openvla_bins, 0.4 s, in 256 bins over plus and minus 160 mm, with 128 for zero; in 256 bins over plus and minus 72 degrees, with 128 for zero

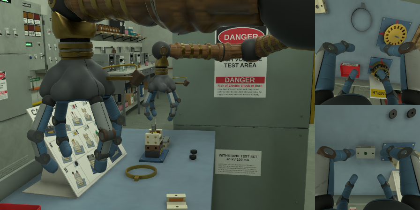R 20 44 1472, 1 98 18, -83 11 -54, 100, tips 0 -60 178, 60 0 179, 0 60 179, -59 0 179. L -142 94 623, 2 99 17, 68 11 -72, 99, tips 0 59 179, 60 0 179, 0 -59 179, -59 0 179. Camera 1274, -2 -99 -17

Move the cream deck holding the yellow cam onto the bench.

117 88 74 128 128 128 131 128 128 129 128 128 128 128 128 128 128 128 128 128 128 128 128 128 128 130 128 128 128 128 128 128 128 128 128 128 128 128
